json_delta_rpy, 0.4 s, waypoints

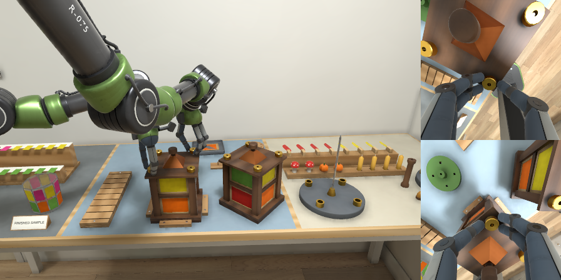R 587 -15 195, 0 -6 -100, 8 -99 6, 23, tips 0 -20 145, 12 21 146, -12 20 147. L 422 -4 195, 2 5 -100, -44 -90 -5, 23, tips 0 20 145, 12 -20 146, -12 -20 146. Base. Camera -34 -633 624, 69 60 -42, 64 -77 -4

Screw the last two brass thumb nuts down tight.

{"right": {"position": {"x": -2.0, "y": -0.4, "z": 0.0}, "rotation": {"roll": 0.5, "pitch": 0.1, "yaw": 61.3}, "grip": 0.21, "thumb": {"thumb_x": 0.0, "thumb_y": -2.9, "thumb_z": 1.0}, "index": {"index_x": 0.0, "index_y": 0.6, "index_z": 0.0}, "middle": {"middle_x": 0.0, "middle_y": 1.6, "middle_z": 0.0}}, "left": {"position": {"x": 2.6, "y": 0.4, "z": -0.7}, "rotation": {"roll": 0.0, "pitch": -0.2, "yaw": 61.4}, "grip": 0.22, "thumb": {"thumb_x": 0.0, "thumb_y": 2.8, "thumb_z": 0.5}, "index": {"index_x": 0.0, "index_y": -1.7, "index_z": 0.0}, "middle": {"middle_x": 0.0, "middle_y": -1.6, "middle_z": 0.0}}, "base": {"forward": 0.1, "left": 0.0, "turn_left": 0.0}}
